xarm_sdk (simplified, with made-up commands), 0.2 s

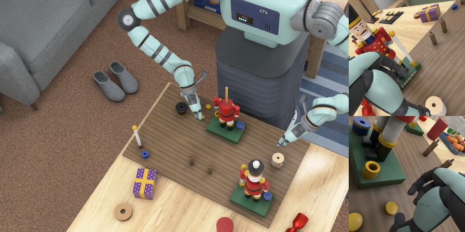R 367 -109 42, -10 14 -99, 80 60 0, 22, tips 13 15 91, 14 63 92, 6 37 62. L 396 260 182, -9 -24 -97, -94 34 0, 40, tips 13 -3 105, 13 -75 106, 6 -37 63. Base. Camera 1242 452 1755, -41 -32 -85, -50 86 -9
right.set_servo_cartesian([367.5, -108.8, 42.4, -179.9, -9.9, 127.1])
right.set_gripper_position(234)
right.move_thumb(13.1, 15.0, 90.5)
right.move_index(13.5, 62.9, 91.6)
right.move_middle(5.6, 36.8, 62.4)
left.set_servo_cartesian([396.2, 260.2, 181.9, -180.0, -14.7, -110.2])
left.set_gripper_position(426)
left.move_thumb(12.9, -2.8, 104.7)
left.move_index(13.1, -74.9, 105.7)
left.move_middle(5.5, -36.8, 62.6)
base.move(0.0, 0.0, 0.0)

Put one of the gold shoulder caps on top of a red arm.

right.set_servo_cartesian([364.2, -105.2, 19.2, -180.0, -9.9, 127.1])
right.set_gripper_position(174)
right.move_thumb(14.1, 19.0, 90.5)
right.move_index(14.5, 57.9, 91.6)
right.move_middle(5.6, 36.8, 62.3)
left.set_servo_cartesian([396.2, 260.2, 182.0, -180.0, -14.7, -110.2])
left.set_gripper_position(427)
left.move_thumb(12.9, -2.4, 104.6)
left.move_index(13.1, -75.1, 105.7)
left.move_middle(5.5, -36.8, 61.9)
base.move(0.1, 0.2, 0.0)
